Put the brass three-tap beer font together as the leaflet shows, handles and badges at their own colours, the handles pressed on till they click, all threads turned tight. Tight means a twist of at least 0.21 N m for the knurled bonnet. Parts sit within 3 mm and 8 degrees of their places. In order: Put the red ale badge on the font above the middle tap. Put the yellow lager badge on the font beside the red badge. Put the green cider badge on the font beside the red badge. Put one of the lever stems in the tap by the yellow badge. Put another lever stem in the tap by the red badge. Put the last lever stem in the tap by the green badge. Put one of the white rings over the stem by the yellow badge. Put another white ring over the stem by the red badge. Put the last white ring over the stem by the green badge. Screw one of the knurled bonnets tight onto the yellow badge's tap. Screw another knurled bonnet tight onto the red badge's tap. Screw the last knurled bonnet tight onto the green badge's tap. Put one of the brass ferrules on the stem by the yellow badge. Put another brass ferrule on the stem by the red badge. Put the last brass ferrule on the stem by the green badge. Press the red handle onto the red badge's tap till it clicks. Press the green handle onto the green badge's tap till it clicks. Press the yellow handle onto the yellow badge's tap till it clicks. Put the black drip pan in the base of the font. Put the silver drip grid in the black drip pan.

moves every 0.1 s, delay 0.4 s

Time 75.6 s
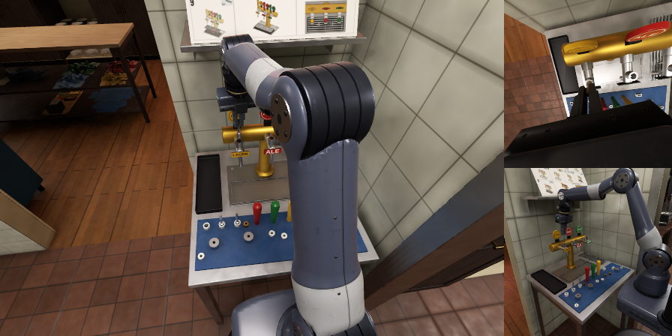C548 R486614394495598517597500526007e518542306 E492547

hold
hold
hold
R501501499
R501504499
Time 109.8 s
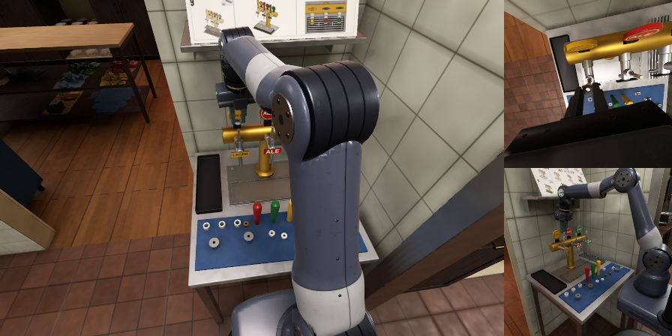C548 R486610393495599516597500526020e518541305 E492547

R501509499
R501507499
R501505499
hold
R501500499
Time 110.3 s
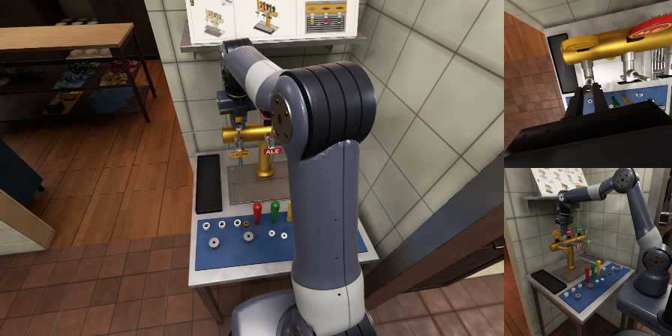C548 R486616393495599516597500526020e518542306 E492547

hold
hold
R501503500
R501507500
R501513499
R500517499
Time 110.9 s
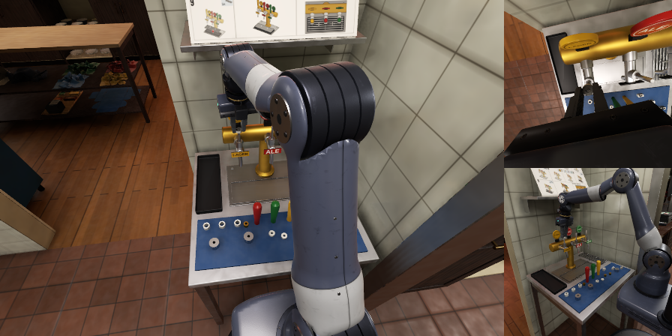C548 R486618393495599516597500526020e518542306 E492547

R500518499
R501515499
R501509499
R501505499
hold
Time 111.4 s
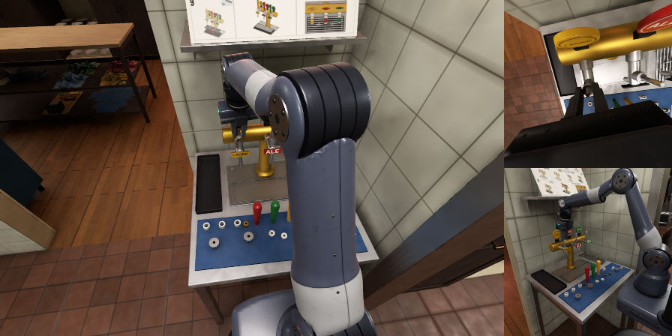C548 R486624393495599516597500526020e517543307 E492547

hold
R501500499500500500513
hold
hold
hold
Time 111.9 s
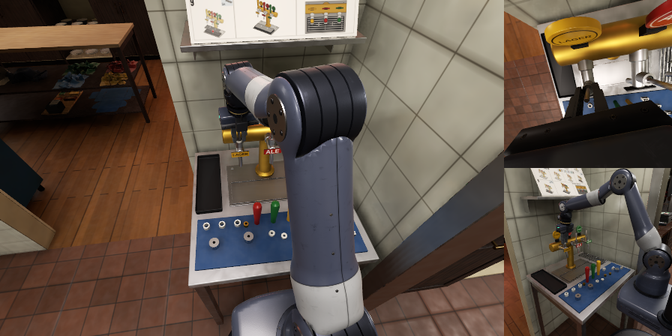C548 R486628393495599517597500526020e517544309 E492547

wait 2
R502498493
R504498485
R508500475501499500500
R512505467501497500500
R516514463501495501500
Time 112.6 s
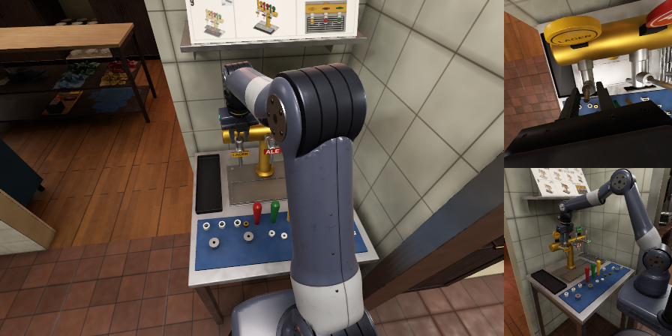C548 R486628393495599516597500526033e517544309 E492547

R519523463501494501500
R521528463501493501500
R520529463502492501500
R520530463502492501500
R520529463501492501500
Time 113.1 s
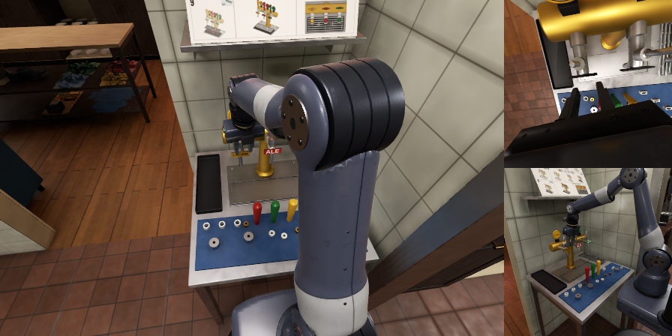C548 R491631380494598518595500530033e521538298 E492547

R520529463501492500500
R521530463502492500500
R520530464502492501500
R521532464501492501500
R518535473501493501500
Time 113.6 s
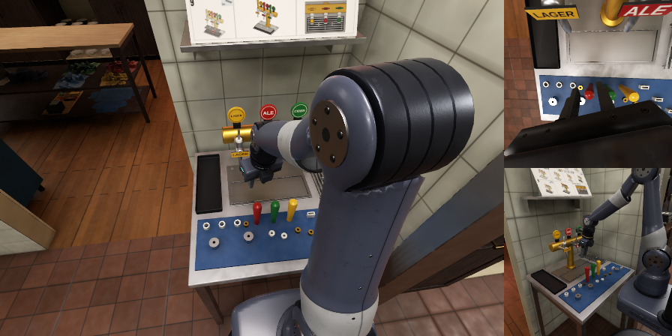C548 R502647360490598520590501544033e526534288 E492547

R515538482501493501500
R511536492501494501500
R508532498501496500500
R505528501501497500500
R502520501
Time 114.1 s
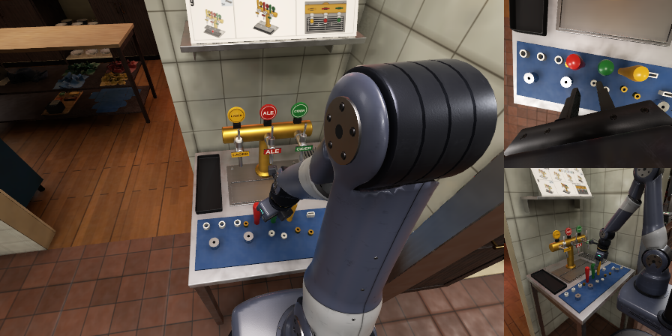C548 R513665342485597521583501556033e528534290 E492547

R501512502
hold
R500501500
hold
hold
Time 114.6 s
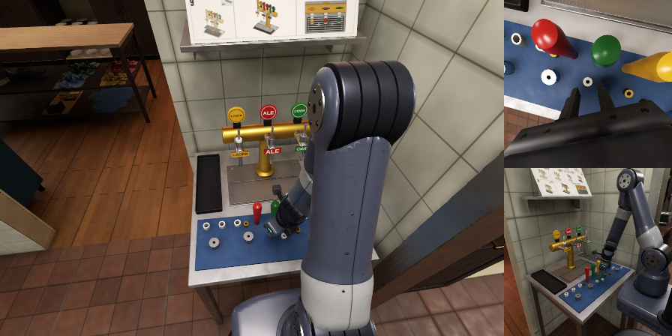C548 R516681340483596521579501562033e529542309 E492547

hold
hold
hold
R500500501
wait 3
R499503500
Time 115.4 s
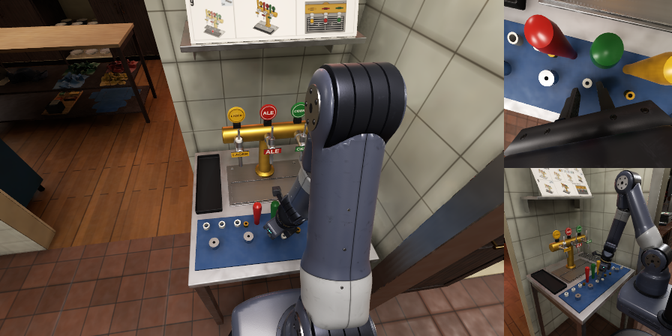C548 R516682341483596521579501562033e528543311 E492547

R498508501
R497513502
R497516502
R498513502
R499507502
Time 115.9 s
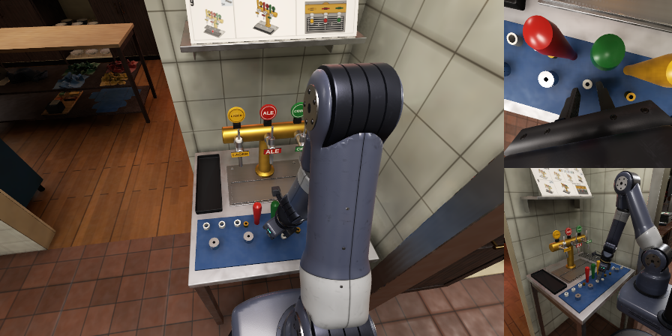C548 R516684341483596521579500562033e528545313 E492547

hold
R500501499
hold
R500500500500500500481
R501499500
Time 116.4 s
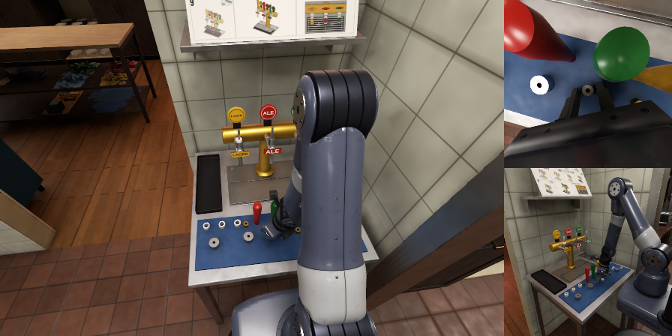C548 R515690342483596521579501562033e526549319 E492547

hold
hold
hold
R500500500500500500494
hold
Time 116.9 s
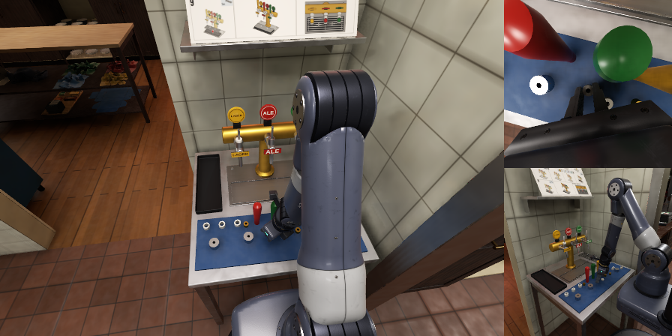C548 R515690342483596521579500562019e526550320 E492547

hold
R500493499
R500486499
R501481499
R501479500500501500500
R501478500
R501479500500501500500
R501470500500502500500
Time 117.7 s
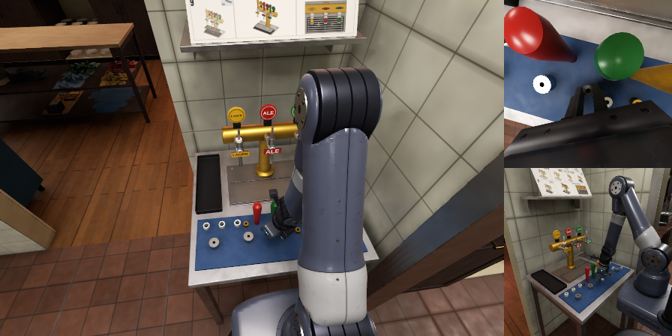C548 R515687342483596521579500562018e527547317 E492547

R501458500500503500500
R502451501500504500500
R503449503500505500500
R503452511500506499500
R501457523499507500500
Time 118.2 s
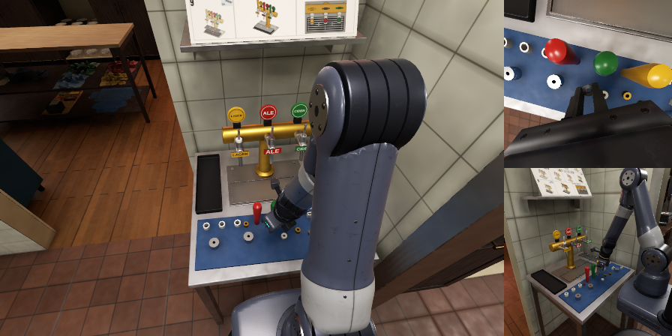C548 R515672342483596522580500560018e529536295 E492547

R500461534499509500500
R500464540500510500500
R499466541501510500500
R499467541500510500500
R499466542500510500500
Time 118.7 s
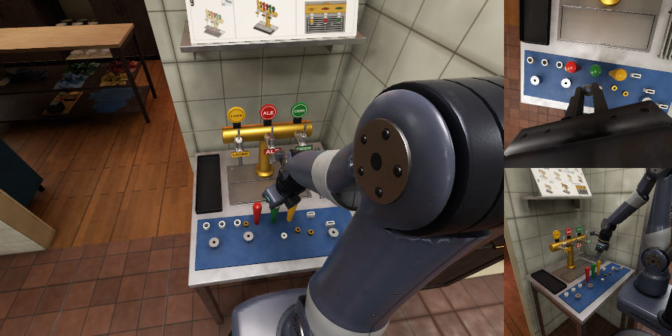C548 R515648348486596523585500552018e531531277 E492547

R499465543501511500500
R499466541501510500500
R499465541500510500500
R500469539500510500500
R499472538501508500500
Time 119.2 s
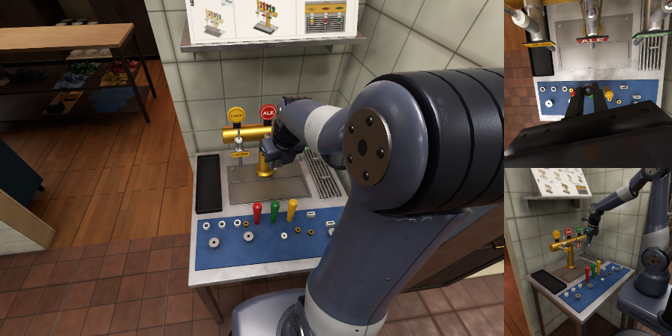C548 R514628372491596525594500533018e530532284 E492547

R499480531501506500500
R499490520
R499497510
R500499504
hold
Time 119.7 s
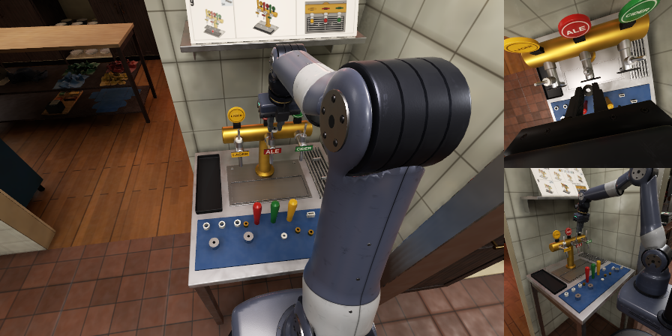C548 R514612392496596526598500517018e528536295 E492547

hold
hold
hold
hold
R501499498
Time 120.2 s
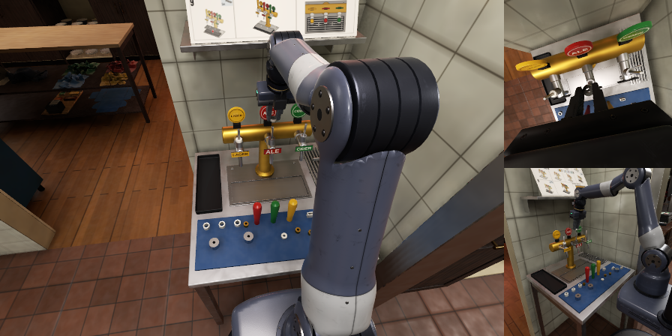C548 R513610398496596527599500515018e528538300 E492547

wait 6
R501503500
R501507500
R500511500
R500513499500500501500
R500512499
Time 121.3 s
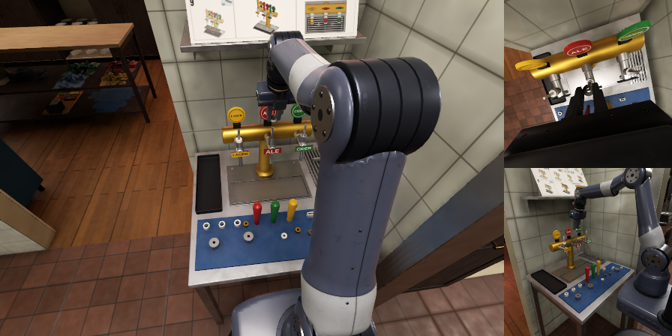C548 R513610397496596527599500515018e528538299 E492547

R501509499
R501507500
R501506499
hold
hold
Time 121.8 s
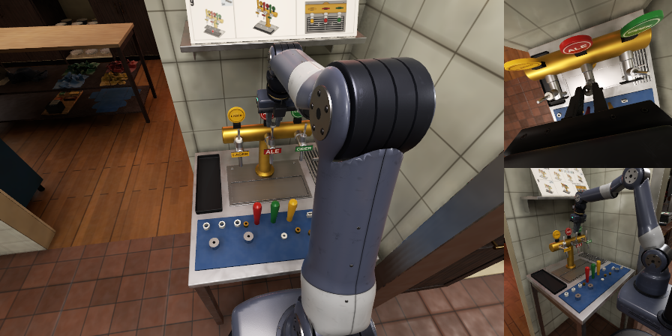C548 R513616398495596527599501515018e528538301 E492547

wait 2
R500503500
R500507500
R501513500
R501517499
R501518499
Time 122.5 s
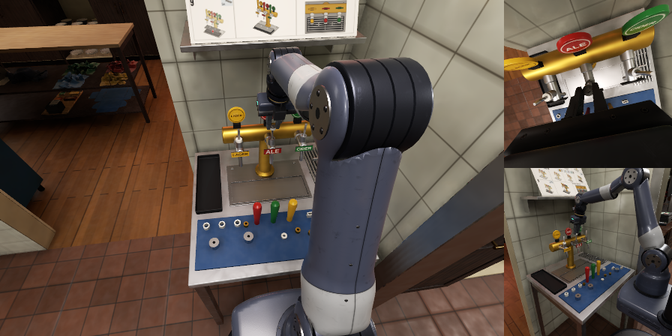C548 R513618398495596527599501515018e528538301 E492547

R500515499
R501510499
R501505500
hold
R500500499
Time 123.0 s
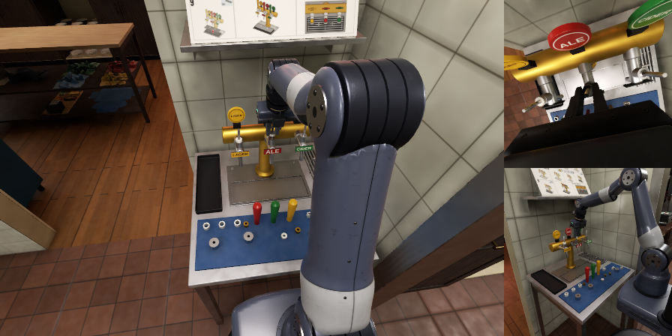C548 R513625398495596527599501515018e527539304 E492547

hold
hold
R501500499500500500514
hold
hold
hold
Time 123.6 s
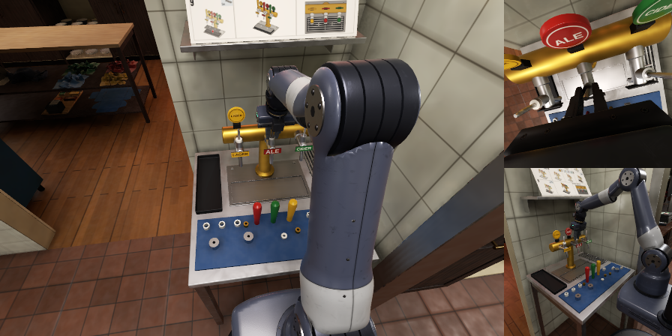C548 R513628398495596527599500515018e527540305 E492547

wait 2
R501499493
R502498486
R504500475
R506504467499500500500
R507513460498501500500
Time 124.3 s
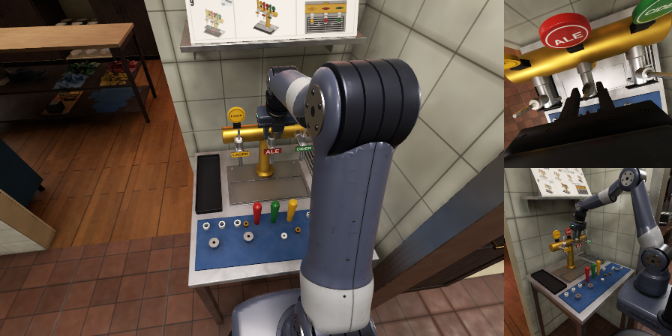C548 R513628398495596527599500515032e527540305 E492547

R508522459498501500500
R509527460498501500500
R509529459498501499500
R509529460497502499500
R508529459
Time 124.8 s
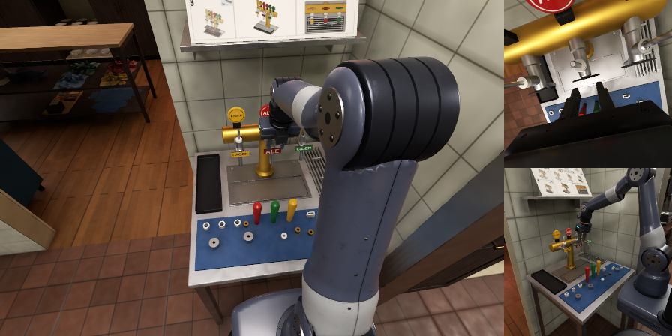C548 R516631384496597526599501514032e529536295 E492547

R509530459498501500500
R509530459497501500500
R508532463497501500500
R507535467498501500500
R506541472498501500500
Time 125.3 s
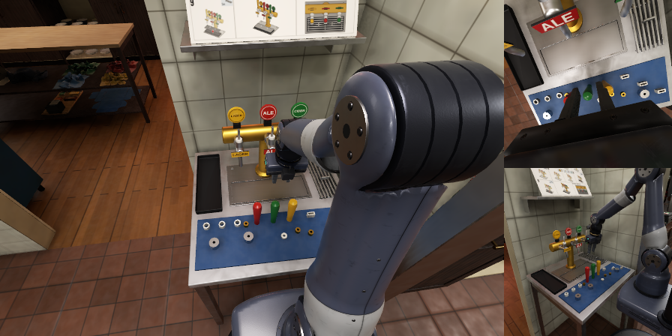C548 R520646362497597522599500512032e530533287 E492547

R504543479
R503543484
R503537489499500499500
R502526494
R501515498
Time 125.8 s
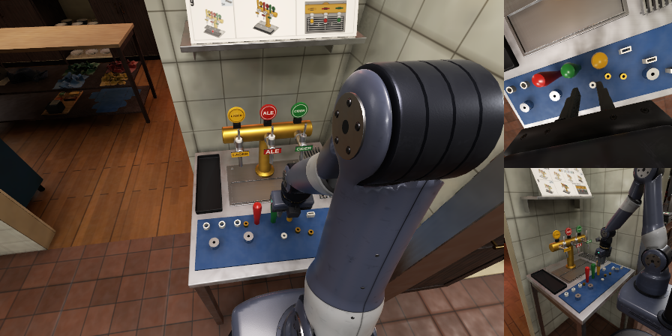C548 R524665344498598519599501510032e530534291 E492547

R501506500
R500502500
hold
hold
hold
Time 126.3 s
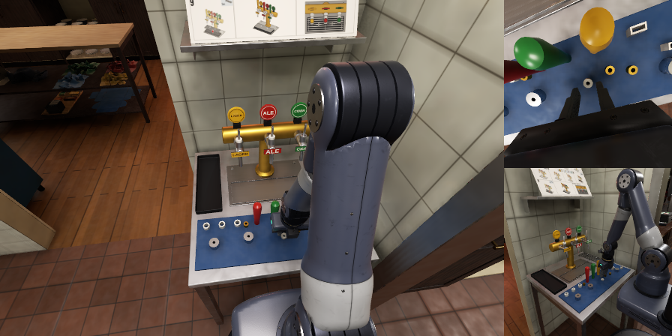C548 R526682339499599517600500510032e529542309 E492547

R501504500
R500508500
R500513501
R500516501
R500514501
R500508501
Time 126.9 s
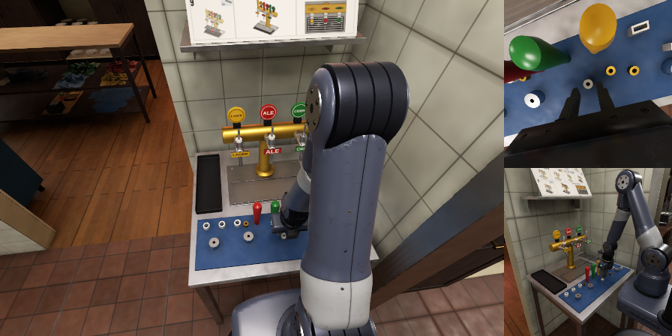C548 R525683339499598517600500510032e528543311 E492547

R500503500
hold
hold
R500499500500500500481
hold
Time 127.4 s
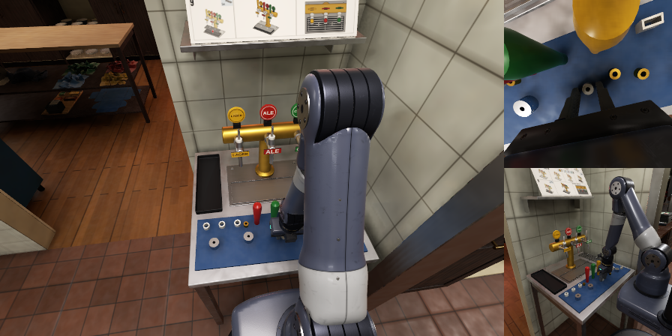C548 R525690339499599517600500510032e527549319 E492547

hold
hold
hold
R501500499
R501500499500501500492
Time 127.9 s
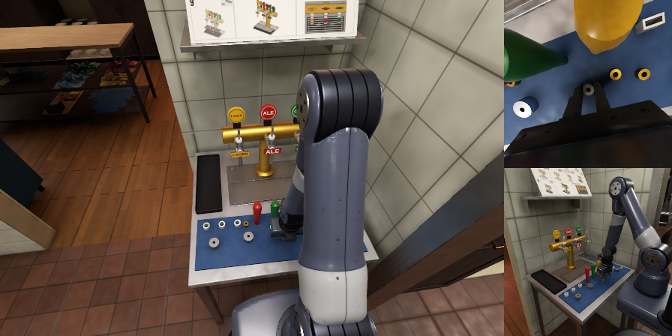C548 R525690340499599517600500510021e527549319 E492547

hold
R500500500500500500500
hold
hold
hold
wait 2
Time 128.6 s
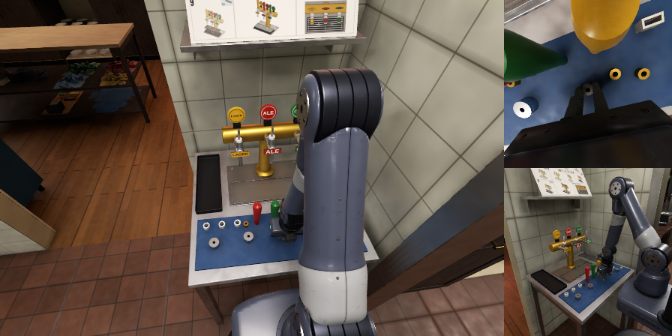C548 R525690339499599517600500509020e527549319 E492547

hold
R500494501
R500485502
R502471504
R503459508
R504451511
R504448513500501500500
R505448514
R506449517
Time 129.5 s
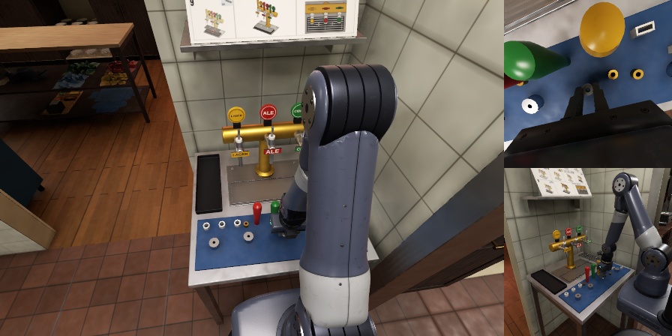C548 R525684341499598517600500509020e528544311 E492547

R508454524500501500500
R509458531
R510464536500501500500
R512465540500502500500
R512467540
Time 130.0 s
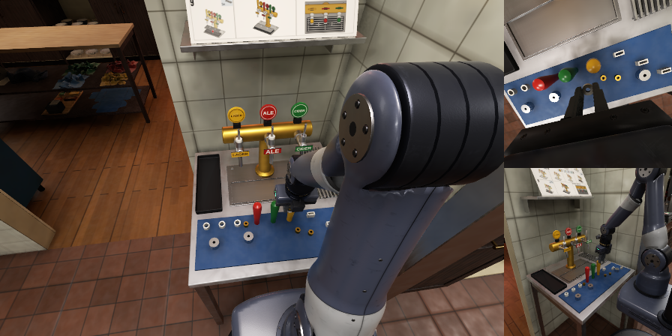C548 R527657348499598517600500508020e531533286 E492547

R512466540500501500500
R512465540500501500500
R512466540501502500500
R512465540
R512466539500501500500
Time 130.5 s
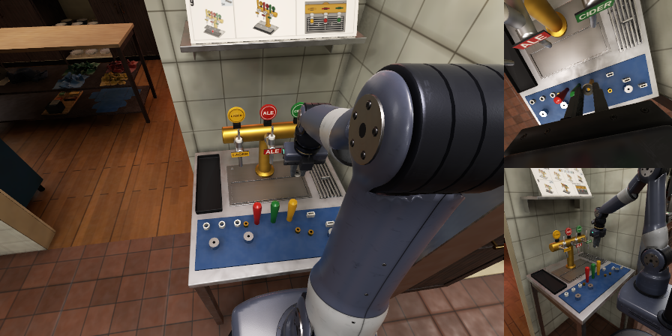C548 R533634370499599517600500506020e533534288 E492547

R510470538500501500500
R508475535
R504485525501501499500
R501493515
R500498507
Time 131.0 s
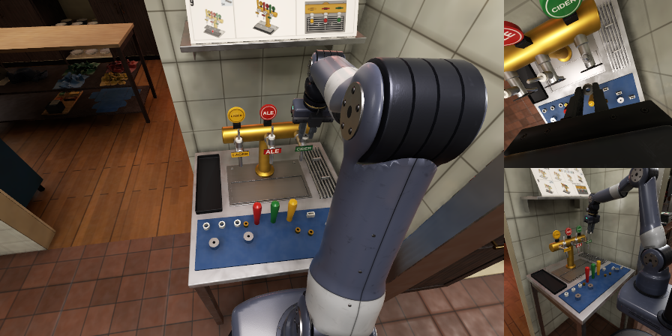C548 R538617389499599517600501504020e535537298 E492547

hold
hold
R500499499
hold
hold
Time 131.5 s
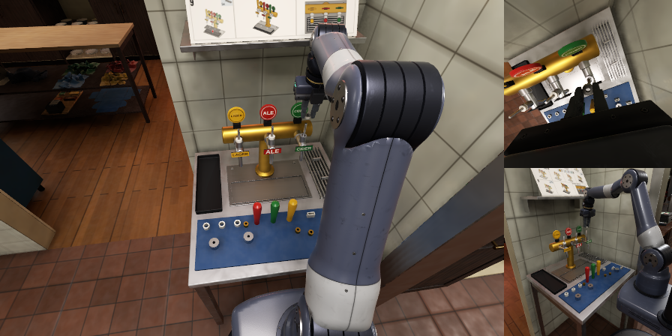C548 R540610402500598517600500502020e535541308 E492547

R500503499
R501507499
R501511499
R501512498500500501500
R500512498
R500510499
R500507499
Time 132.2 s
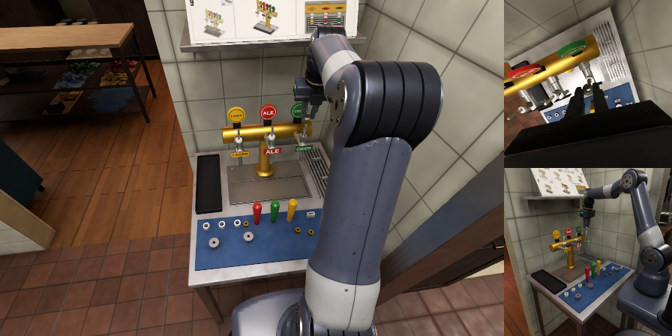C548 R540611402500598518600500502020e535542308 E492547

R501505499
hold
hold
hold
hold
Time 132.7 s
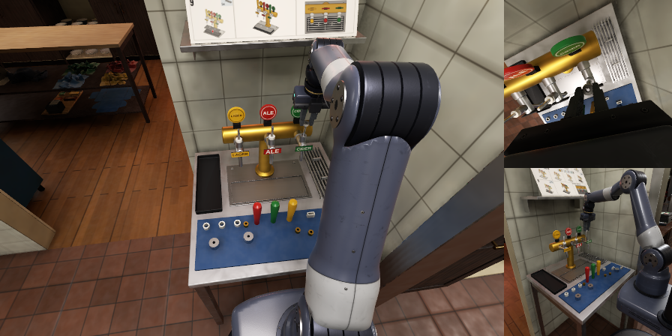C548 R540617401499598517600501502020e536542309 E492547

hold
R500499499
hold
R500499499
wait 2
R500502499
R500507499
R500513499
R500517499
R501518500
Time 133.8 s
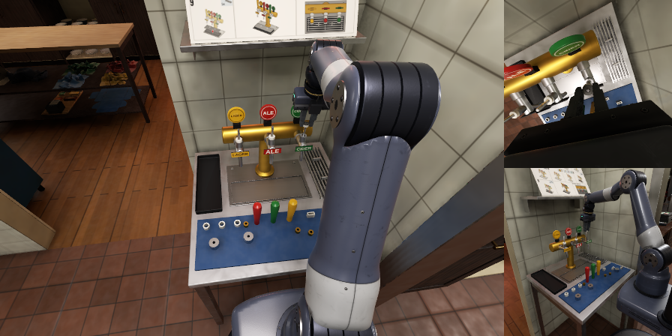C548 R540618401499598518600500502020e536542309 E492547

R501516499
R500510499
R500504499
R500502499
hold
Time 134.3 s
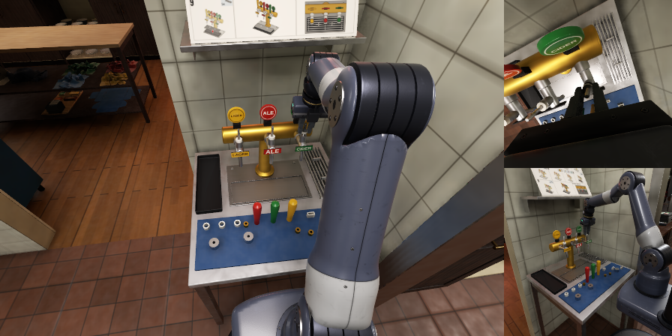C548 R540626402499598517600500502020e536543310 E492547

hold
R501500499500500500513
hold
hold
R500499500
hold
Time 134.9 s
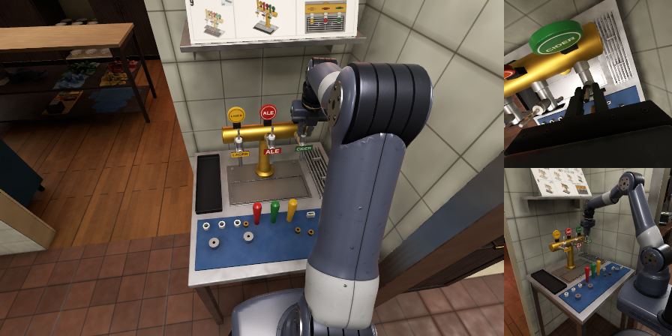C548 R540628402499598518600500502020e536544311 E492547

R500499499
hold
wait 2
R500498492
R499498483500500500512
R495499473500499500500
